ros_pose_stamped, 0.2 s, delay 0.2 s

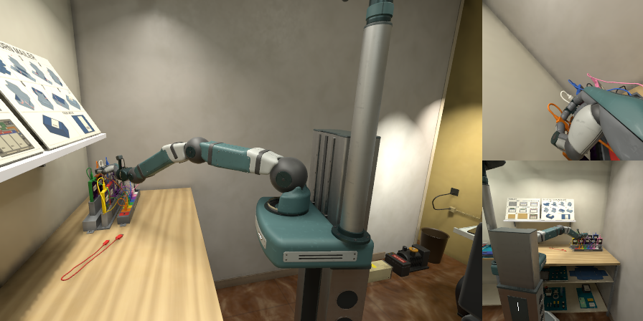R 861 -410 214, 99 14 -8, 14 -99 0, 1, tips 19 35 106, 18 57 108, 7 45 63. Base. Camera 251 696 501, -6 -98 -20, -100 6 3
pose: {position: {x: 0.8611, y: -0.4095, z: 0.2142}, orientation: {x: -0.733, y: -0.050, z: -0.676, w: 0.046}}
gripper: {position: 0.0007}
thumb: {thumb_x: 0.0185, thumb_y: 0.0350, thumb_z: 0.1060}
index: {index_x: 0.0185, index_y: 0.0566, index_z: 0.1078}
middle: {middle_x: 0.0068, middle_y: 0.0447, middle_z: 0.0631}
base: {forward: 0.0000, left: 0.0000, turn_left: 0.000}

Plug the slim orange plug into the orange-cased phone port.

pose: {position: {x: 0.8608, y: -0.4105, z: 0.2144}, orientation: {x: -0.726, y: -0.056, z: -0.684, w: 0.040}}
gripper: {position: 0.0000}
thumb: {thumb_x: 0.0183, thumb_y: 0.0427, thumb_z: 0.1023}
index: {index_x: 0.0195, index_y: 0.0488, index_z: 0.1037}
middle: {middle_x: 0.0067, middle_y: 0.0447, middle_z: 0.0635}
